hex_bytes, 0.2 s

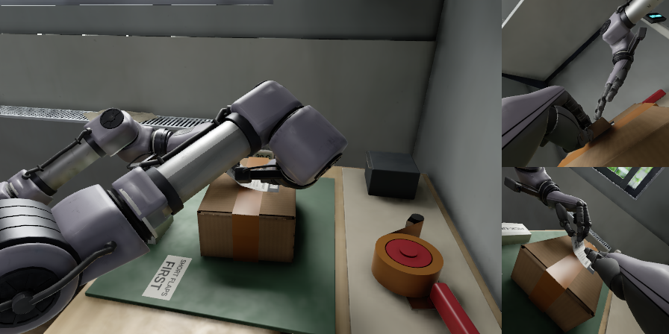R 47 337 514, -1 99 14, -6 -14 99, 29, tips 56 104 75, 30 143 97, 5 153 102, -20 145 97, -44 122 85. L -39 305 634, 78 62 -8, -61 79 7, 0, tips 15 -39 123, 21 -50 125, 5 -51 125, -12 -43 56, -28 -40 51. Base. Camera 1182, 0 44 90, 100 0 0

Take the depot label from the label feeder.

80887891B800800800B1F8008008008008008008008008008008008008008008008028A084183281F7FFFFF800800800800800800800800800800800800800800800800800800
